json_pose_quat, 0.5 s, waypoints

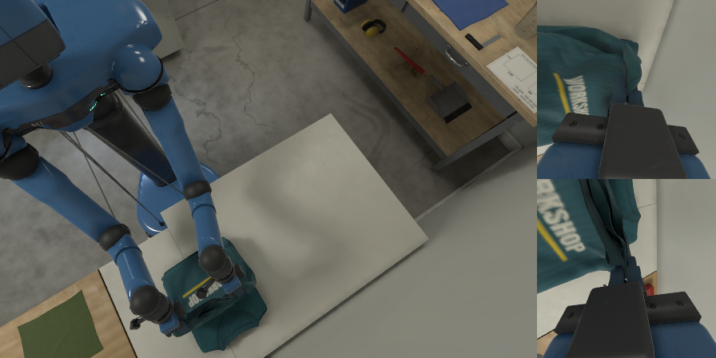R 723 -76 198, 49 0 -87, 87 0 49, 9. L 723 130 196, 49 0 -87, 87 0 49, 7. Base. Camera 723 244 1243, -25 16 -95, 53 85 0
{"right": {"position": [0.723, -0.076, 0.198], "rotation": [0.179, 0.683, 0.685, 0.179], "gripper": 0.009}, "left": {"position": [0.723, 0.130, 0.196], "rotation": [0.178, 0.683, 0.685, 0.180], "gripper": 0.007}, "base": [0.000, 0.000, 0.000]}

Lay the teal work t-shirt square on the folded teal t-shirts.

{"right": {"position": [0.756, -0.076, 0.141], "rotation": [0.094, 0.700, 0.701, 0.096], "gripper": 0.007}, "left": {"position": [0.756, 0.130, 0.138], "rotation": [0.098, 0.701, 0.699, 0.099], "gripper": 0.004}}
